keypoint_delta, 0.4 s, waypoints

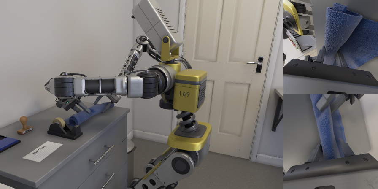R -229 399 1088, -64 75 -15, -74 -56 36, 59. L -284 399 992, 69 71 13, -71 62 34, 32. Base. Camera 437, 1 28 96, 100 -2 0

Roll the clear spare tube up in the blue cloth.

R512508494447465525504490498 L488508506531479484514477493 B500500500
